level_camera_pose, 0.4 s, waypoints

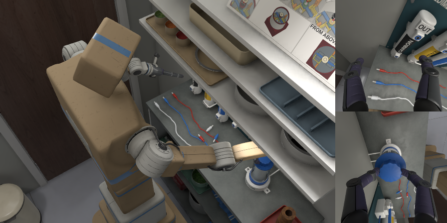R 353 1353 750, 0 100 0, -93 -1 -37, 44, tips 0 -32 146, 0 29 146. L -40 1369 1274, 69 61 38, 67 -36 -64, 126, tips 0 75 146, 0 -74 147. Base. Camera 1556, -3 80 60, 100 4 0
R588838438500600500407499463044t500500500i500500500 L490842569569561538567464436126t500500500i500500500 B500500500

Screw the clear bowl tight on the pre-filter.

R588838437500600499400500501029t500531489i500459481
